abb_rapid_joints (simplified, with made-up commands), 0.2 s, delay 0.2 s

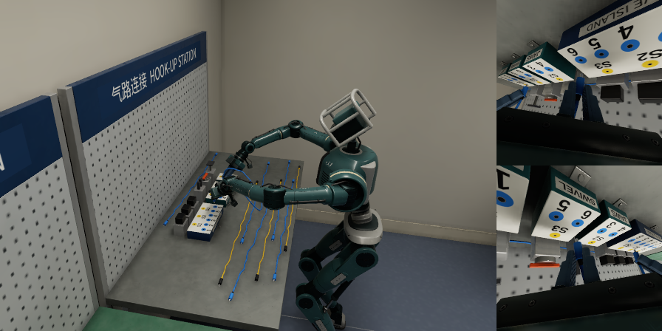R joints 97 38 -111 77 109 -32 -15, 656 -148 110, 50 48 -72, -71 71 -2, 12. L joints 95 29 -108 75 99 -32 -1, 653 69 109, 49 -49 -72, 71 70 0, 12. Torso joints 353. Base. Camera 209 1650 1101, 16 -88 -44, -98 -19 3
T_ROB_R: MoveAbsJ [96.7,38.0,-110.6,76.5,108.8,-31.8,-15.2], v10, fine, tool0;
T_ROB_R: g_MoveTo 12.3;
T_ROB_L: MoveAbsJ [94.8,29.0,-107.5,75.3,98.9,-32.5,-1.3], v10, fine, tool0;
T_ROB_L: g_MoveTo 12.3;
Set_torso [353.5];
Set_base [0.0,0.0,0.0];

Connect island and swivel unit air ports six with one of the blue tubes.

T_ROB_R: MoveAbsJ [96.1,38.1,-111.2,77.2,108.0,-30.5,-14.5], v30, fine, tool0;
T_ROB_R: g_MoveTo 0.0;
T_ROB_L: MoveAbsJ [94.4,28.4,-108.8,75.1,98.7,-31.1,-0.8], v30, fine, tool0;
T_ROB_L: g_MoveTo 0.3;
Set_base [0.1,0.2,0.0];
